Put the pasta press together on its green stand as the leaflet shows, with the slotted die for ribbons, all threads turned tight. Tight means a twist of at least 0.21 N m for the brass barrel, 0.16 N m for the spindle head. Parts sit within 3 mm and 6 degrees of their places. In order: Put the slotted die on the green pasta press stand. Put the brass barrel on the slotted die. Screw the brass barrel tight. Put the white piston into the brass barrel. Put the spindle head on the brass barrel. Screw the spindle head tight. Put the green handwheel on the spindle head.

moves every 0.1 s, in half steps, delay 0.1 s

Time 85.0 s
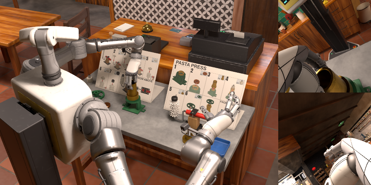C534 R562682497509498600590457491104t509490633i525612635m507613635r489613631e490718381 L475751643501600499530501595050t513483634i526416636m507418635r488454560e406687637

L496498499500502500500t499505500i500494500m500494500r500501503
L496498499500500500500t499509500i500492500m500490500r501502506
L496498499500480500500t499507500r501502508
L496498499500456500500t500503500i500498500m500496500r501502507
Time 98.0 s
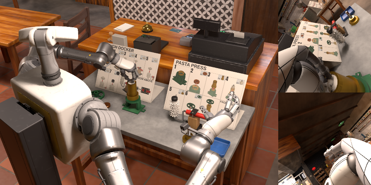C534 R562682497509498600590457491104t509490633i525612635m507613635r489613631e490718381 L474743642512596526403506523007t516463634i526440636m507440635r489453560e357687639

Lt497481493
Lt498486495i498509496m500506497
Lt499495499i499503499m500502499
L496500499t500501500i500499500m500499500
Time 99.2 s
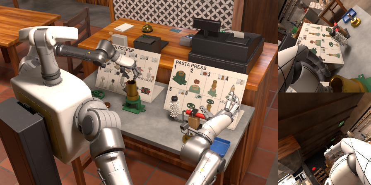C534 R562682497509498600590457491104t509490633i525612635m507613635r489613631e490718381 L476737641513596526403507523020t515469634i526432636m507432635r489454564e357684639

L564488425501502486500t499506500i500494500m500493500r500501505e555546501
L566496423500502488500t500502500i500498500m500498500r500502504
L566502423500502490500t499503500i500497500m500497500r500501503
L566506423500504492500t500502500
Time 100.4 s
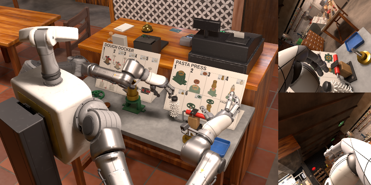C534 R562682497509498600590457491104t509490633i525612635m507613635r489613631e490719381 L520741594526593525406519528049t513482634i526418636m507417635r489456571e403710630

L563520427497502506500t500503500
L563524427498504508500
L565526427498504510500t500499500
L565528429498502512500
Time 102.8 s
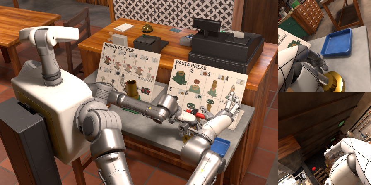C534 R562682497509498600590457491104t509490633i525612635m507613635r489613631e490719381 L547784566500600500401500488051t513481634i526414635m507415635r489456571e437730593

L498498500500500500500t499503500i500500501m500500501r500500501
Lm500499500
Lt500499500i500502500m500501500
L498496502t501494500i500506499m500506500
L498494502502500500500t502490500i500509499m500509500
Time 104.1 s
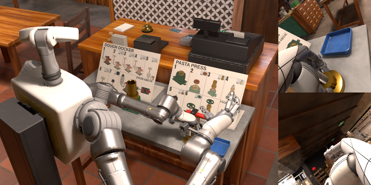C534 R562682497509498600590457491104t509490633i525612635m507613635r489613631e490719381 L547784567500600500401500488032t515473633i526424635m507425634r489456568e438730592

L493454505500496500500t502472491r500500497
L488426510500492500500t502471491m500514495r500499497
L480404517500488500500t502471490r500499497e500472531
L470400527500482500500t502471490r500499497e497470536
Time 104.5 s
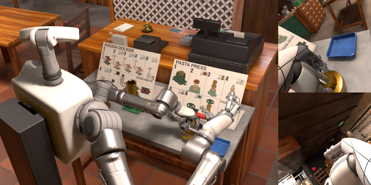C534 R562682497509498600590457491104t509490633i525612635m507613635r489613631e490719381 L546774568500600500401500484032t515473634i526425635m507425635r489456564e437728595

L462402537500480500500t502471490e488474538
L457410544500480500500t502471490i498515496r500499498e482478539
L449418553500480500500t502471490e478480540
L444424558502480502500t502471491r500499499e473480542
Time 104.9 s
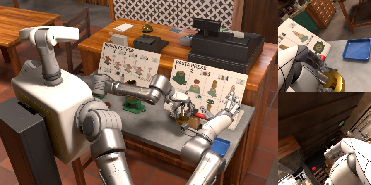C534 R562682497509498600590457491104t509490633i525612635m507613635r489613631e490719381 L538755576501600500405501470032t515473634i526425635m507425635r489455561e434724603

L439432563502480502500t502471491e467482542
L436440565500480502500t502471490e463486542
L432448568500480502500t502471490e457488541
L431452570500478502500t502471490e453488540
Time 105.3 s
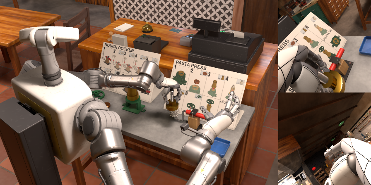C534 R562682497509498600590457491104t509490633i525612635m507613635r489613631e490719381 L525742589500600500410500457032t515473634i526425635m507425635r489454560e426721612

L430456574502478500500t502471490e452488537
L428460574502480502500t502471490e448490537
L427466573500480502500t502471490e446490534
L426468575500480502500t502471490e443490532
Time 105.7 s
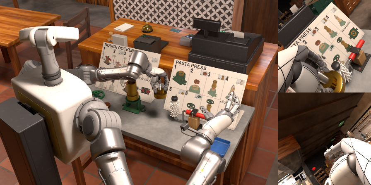C534 R562682497509498600590457491104t509490633i525612635m507613635r489613631e490719381 L511735604500600500417500444032t515473634i526425635m507425635r489454560e415720620

L426472577502480500500t502471490e439492529
L426478577502478500500t502471491e438492527
L426482577500478502500t502471491e436492526
L424486577500480502500t502471490e435492522
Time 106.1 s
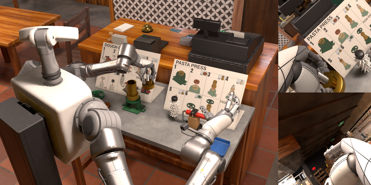C534 R562682497509498600590457491104t509490633i525612635m507613635r489613631e490718381 L496730620501600500427501432032t515473634i526425635m507425635r489454560e402718626

L424490577500480500500t502471490e431494519
L426494575502480500500t502471490e432494515
L431500570502480502500t502471490e437496510
L441504560500484502500t502471490e446496506
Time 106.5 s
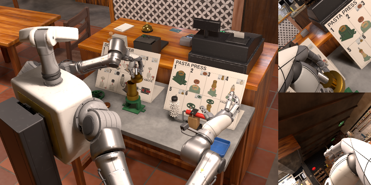C534 R562682497509498600590457491104t509490633i525612635m507613635r489613631e490718381 L481730636500600500438500422032t515473634i526425635m507425635r489454560e387717630

L462504535500490500500t502471490e467498504
L483498513t502471490
Lt502471491
Lt502471491
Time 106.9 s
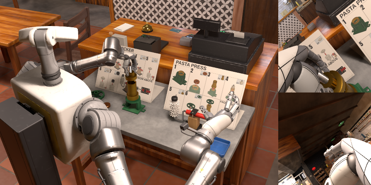C534 R562682497509498600590457491104t509490633i525612635m507613635r489613631e490719381 L474731643500600500443500418032t515473634i526425635m507425635r489454560e379717631

Lt502471490
Lt502471490
Lt502471490
Lt502471490
Lt502471490
Lt502471491
Lt501471491
Lt501471490
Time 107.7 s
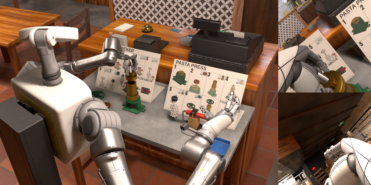C534 R562682497509498600590457491104t509490633i525612635m507613635r489613631e490719381 L474731643500600500443500418032t515473634i526425635m507425635r489454560e379717631

L496506499t501471490
L496524499502500502500t501471490
L496532499t501471490
L498524500t501471490
L498516500t501471491
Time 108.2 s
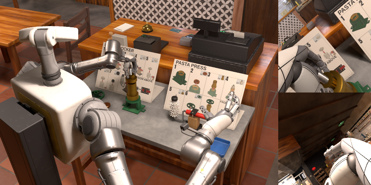C534 R562682497509498600590457491104t509490633i525612635m507613635r489613631e490719381 L474736643499600501443500418032t515473634i526425635m507425635r489454560e378719630

L496512499t501471491
L496508499t501471490
Lt501471490
Lt501471490
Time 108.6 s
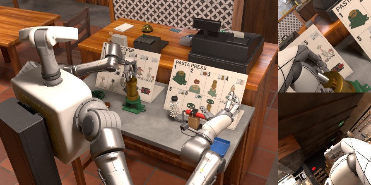C534 R562682497509498600590457491104t509490633i525612635m507613635r489613631e490719381 L474739643499600501442500418032t515473634i526425635m507426635r489454560e377721629

Lt501471490
Lt501471490
L498500502500524500500t501474492i498512497m500512496
L498502502500568500500t500477493i499511497m500510496
L498502500498600500500t500479494i499510498m500509497
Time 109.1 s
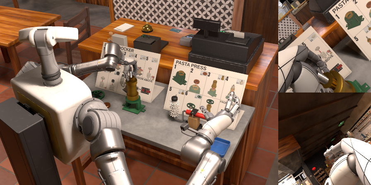C534 R562682497509498600590457491104t509490633i525612635m507613635r489613631e490719381 L474739643499600501432500426032t515474634i525425635m507426635r489454560e376720629

L496502499498610500500t500480495i499509498m500508497
L498502500498612498500t500482495
L498502500498612498500t500482496i499508498
L498500500498612500500t500483496m500507498
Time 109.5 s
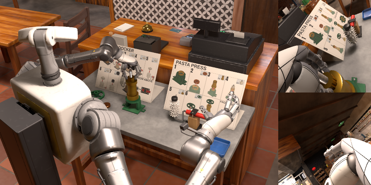C534 R562682497509498600590457491104t509490633i525612635m507613635r489613631e490719381 L474739643499600502400499497032t515474634i526425635m507426634r489454560e365709634

L498500500498612500500t500483496
L498500498498612500500t500483496
L498498498498612500500t500483496
L498498498498614502500t500483496
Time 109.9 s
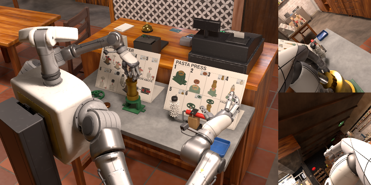C534 R562682497509498600590457491104t509490633i525612635m507613635r489613631e490719381 L475739643501600502429499570032t515474634i526425635m507426634r489454560e374700638

L498498498498614502500t500484496
L497498495500614502500t500484496e613450496
L497496495500612502500t500484496e605420496
L496498497500588502500t500491498i499503499m500503499e582420496
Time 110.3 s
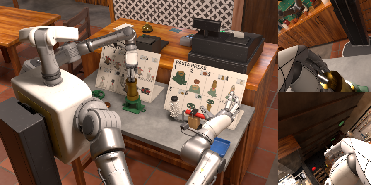C534 R562682497509498600590457491104t509490633i525612635m507613635r489613631e490719381 L475739643502600500503500600033t514474634i526425635m507426634r489454560e395694638

L496498497500546502500t500499500i500499500m500499500
Lt500501500e521476498
Li500499500m500499500
L496498499500478502500i500499500m500499500e489484504
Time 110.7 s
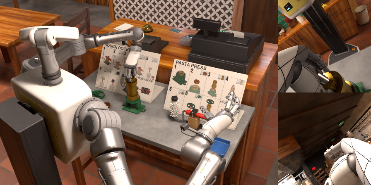C534 R562682497509498600590457491104t509490633i525612635m507613635r489613631e490718381 L475739643501600500533500595036t514476634i526424635m507425635r489454560e405683638

L496500499502438502500t500500499i500498500m500498500
L494498501502408500500t499504500i500495500m500495500r500500501
L491498502500398500500t499506500i500494500m500494500r500502505
L494496501498396498500r500503507
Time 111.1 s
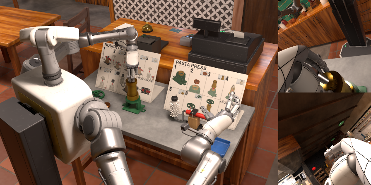C534 R562682497509498600590457491104t509490633i525612635m507613635r489613631e490718381 L475740643499600501486498599042t514479634i526420635m507421635r489454561e396681640

L496498499499396496500t500502500m500497500r500502507
L496498499499396496500r500501506
L496498499498396498500r500500504
L496498499500398498500
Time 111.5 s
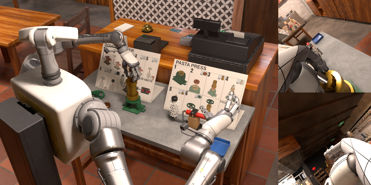C534 R562682497509498600590457491104t509490633i525612635m507613635r489613631e490718381 L474739643498600501422498562049t513482634i526417635m507417635r489457570e375680642

L496500497501404496500
L499498496501406494500e457524492
L499498496501406496500
L499498496501402496500
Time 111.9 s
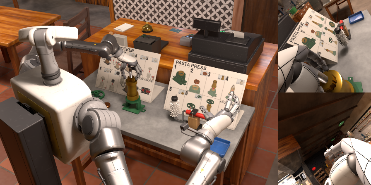C534 R562681497509498600590457491104t509490633i525612635m507613635r489613631e490718381 L474739643498600500400498496049t513482634i526417635m507417635r489457571e362679641

L498500498503400496500
L500500498502398498500
L500498498502396500500
L500498498502396500500t500498500i500502500m500501500e588540497
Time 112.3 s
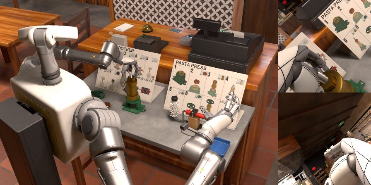C534 R562682497509498600590457491104t509490633i525612635m507613635r489613631e490718381 L474739643500600499428499431049t513482634i526417635m507417635r489457571e365691639

L498498498504396501500t501494500i500505500m500505500
L498496500504410503500t501491500i500508500m500508500
L498496498504448503500t502489500i500510500m500511500
Lt500499500i499500500m499500500
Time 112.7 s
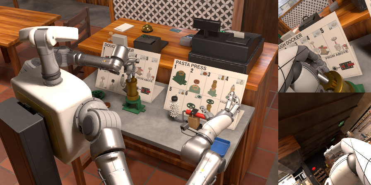C534 R562682497509498600590457491104t509490633i525612635m507613635r489613631e490719381 L474739643501600499487499401037t514476634i526423635m507423635r489457571e382699638

Lt500494499i499500500m499500500r500500499
Lt501488497i499504499m499504498r500500497
L498500502500500500500t501485496i499507498m500506498
L498498502t501484496i499510498m500508498r500500497
L498498502500512500500t501484496r500500497
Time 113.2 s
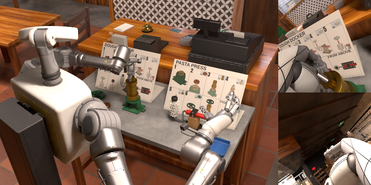C534 R562682497509498600590457491104t509490633i525612635m507613635r489613631e490718381 L474739642500600500490500400033t515474634i525424635m506424635r489457569e385700638

L498498502500550500500t501484496r500500497
L496498499500584500500t501484496r500500497e420464513
L496500499498600500500t501483496r500499497
L496500499498604498500t501484496r500499497
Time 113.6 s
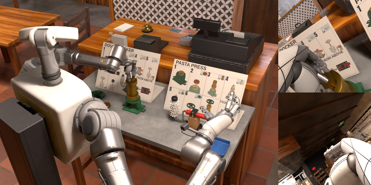C534 R562682497509498600590457491104t509490633i525612635m507613635r489613631e490718381 L474739643499600501459500409033t515474634i525425635m506425635r489457565e377696639

L496498499498604498500t500484496r500499497
L496500499498604498500t500484496r500499498e446442504
L498500500498602498500t500484496
L498500500498602500500t500484496r500498499
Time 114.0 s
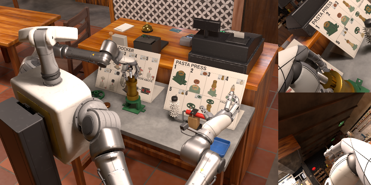C534 R562682497509498600590457491104t509490633i525612635m507613635r489613631e490719381 L474740643499600501408499462033t515474634i525425635m506425635r489455561e363686640

L498500500498598500500t500484496
L498500500496594499500t500484496
L498500500496596499500t500484496
L498498500498602500500t500484496
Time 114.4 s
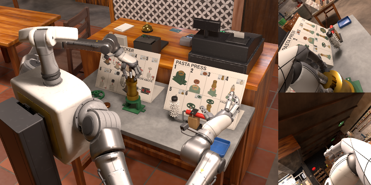C534 R562682497509498600590457491104t509490633i525612635m507613635r489613631e490719381 L474740643499600501405499531033t515474634i525425635m506425635r489453560e365677641

L498498498498604500500t500484496
L498498498498604502500t500485496
L498498498500604502500t499485496
L496498497500604502500t499485496
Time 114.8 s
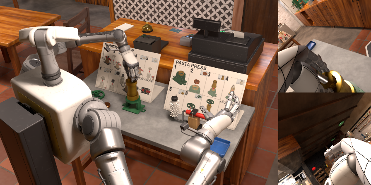C534 R562682497509498600590457491104t509490633i525612635m507613635r489613631e490719381 L474740643501600500451500587033t515473634i525425635m506425635r489453560e382681642

L496498497502604502500t499485496e608496480
L496498497502596502500t499488498i500506499m500505499e602488479
L496498497502562502500t500496500i500502500m500501500
L496498497500526502500t500499500i500499500m500499500
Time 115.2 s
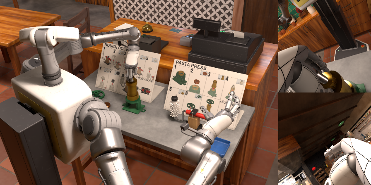C534 R562682497509498600590457491104t509490633i525612635m507613635r489613631e490718381 L475740643501600500522500598033t515474634i525425635m506425635r489453560e402681639

L496498499500506502500t500500499
L496500499502492502500t500500499i500498500m500498500e504494501
Re506506503 L496500497502458500500
L496498499500420500500t500502500i500497500m500497500
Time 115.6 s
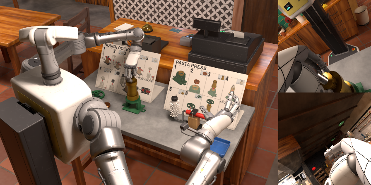C534 R562682497509498600590457491104t509490633i525612635m507613635r489613631e490719381 L474740643500600500531500595036t514476634i526424635m506424635r489453560e405680638

L494496501498402498500t499505500i500495500m500494500r500501503
L494498501498398498500t499506500i500495500r500501506
L496498501500396498500t499504500r500501506e398492511
Re503504505 L498498500500396498500r500501506
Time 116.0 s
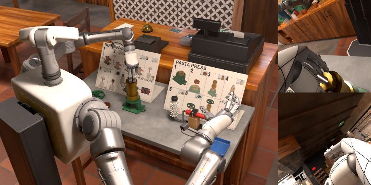C534 R562682497509498600590457491104t509490633i525612635m507613635r489613631e490718380 L474740643499600501468499595046t514481633i526419635m506418635r489454563e388680641

L496498497499396496500i500499500m501499500r500502505e408476502
L496498499501398496500r500502504
L496496499501402496500
L497498495501408496500e446508494
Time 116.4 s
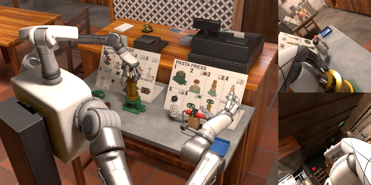C534 R562681497509498600590457491104t509490633i525612635m507613635r489613631e490717380 L474740643497600501411497546049t513482633i526417635m507417635r489456570e369675642

L499498494501408496500e461564490
L501498496501402496500
L500498500503398496500
L500498498503396496500
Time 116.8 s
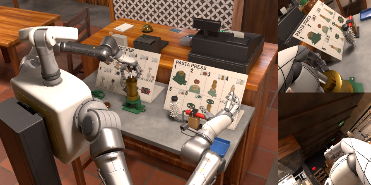C534 R562682497509498600590457491104t509490633i525612635m507613635r489613631e490718381 L474740643498600499402498479050t513482633i526417635m507417635r489457571e362683640

L500498498503396496500
L498498498502396498500
L500498498502396500500t501496500i500504500m500504500
L500498498504398503500t501493501i500507500m500507500
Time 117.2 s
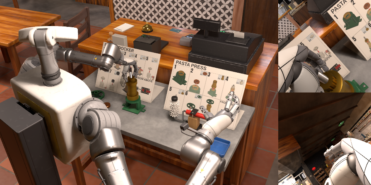C534 R562682497509498600590457491104t509490633i525612635m507613635r489613631e490719381 L474740643500600499443499418050t513482633i526417635m507416635r489457571e371694639

L498496500504428503500t502490501i500510500m500510500
Lt502490500i500510500m500510500
Lt500498500i500501500m500501500
L496498499t500492498i499503499m499503499r500499498
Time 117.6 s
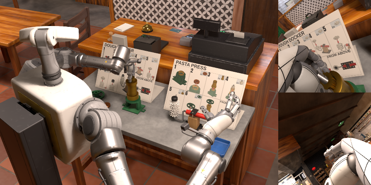C534 R562682497509498600590457491104t509490633i525612635m507613635r489613631e490719381 L474740643500600500490500401035t514475635i526425636m507425636r489457571e385701637

Lt501485496i498506498m499505497r500500497
L498498500500498500500t501484496i499508498m499507497r500500497
Lt501483496i499511498m500510497r500500497
L498498500500500500500t501483496r500500497
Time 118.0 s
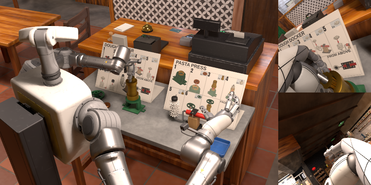C534 R562682497509498600590457491104t509490633i525612635m507613635r489613631e490718381 L474740643500600500490500401033t515474634i525424635m506425635r489457568e385701637

L498498500500530500500t501483496r500500497e470482508
L498498500500570500500t501483496r500500497
L496498499500596500500t501483496i499509498m500508498r500499497
L496498499498602500500t501483496r500499497
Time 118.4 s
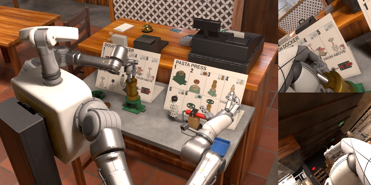C534 R562682497509498600590457491104t509490633i525612635m507613635r489613631e490718381 L474740643499600500467500405032t514474634i526426636m507426635r489456565e379698639

L496498499498602498500t501483496e420454505
L496498499498604498500t501483496m500508497r500499498
L496498497498604498500t501483496
L496498499498602498500t501483496r500499499
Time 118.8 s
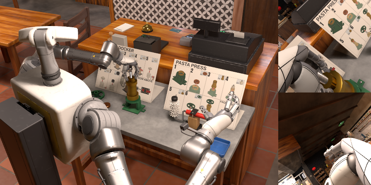C534 R562682497509498600590457491104t509490633i525612635m507613635r489613631e490719381 L474740643498600501412499453032t515474634i526426636m507425635r489455562e364688640

L496498499496598499500t501483496r500499499
L496498499498596500500t501483496
L496498499498596500500t501483496
L496498499498600500500t501483496
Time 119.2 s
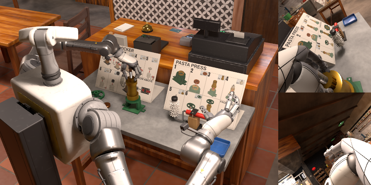C534 R562682497509498600590457491104t509490633i525612635m507613635r489613631e490719381 L474740643499600501403499523032t515474634i526425636m507425635r489454560e364678641

L498498498498602500500t500484496
L498498498498604502500t500484496i498510497
L496498497498604502500t500484496
L496498497500604502500t500484496
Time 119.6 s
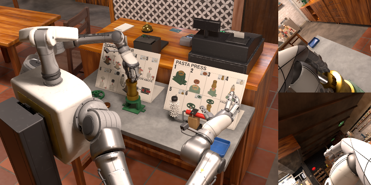C534 R562682497509498600590457491104t509490633i525612635m507613635r489613631e490719381 L474740643501600501443500582032t515474634i526425636m507425635r489454560e379682642

L496498497500602502500t500484496e613498484
L496498497501602504500t500484496
L496498497501582504500t500492498i499505499m500504499e585484480
L496496497500544502500t500499500i500499500m500499500
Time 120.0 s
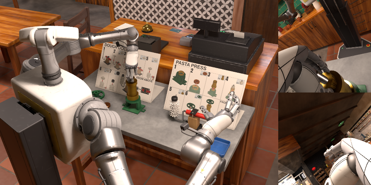C534 R562682497509498600590457491104t509490633i525612635m507613635r489613631e490718381 L474740643501600500514500599032t515474634i526426635m507425635r489454560e400682639

L496496499t500499500
Lt500499500i500499500m500499500
L496498499502476502500t500500499i500499500m500499500
L496500497502436502500t500501500i500499500m500499500
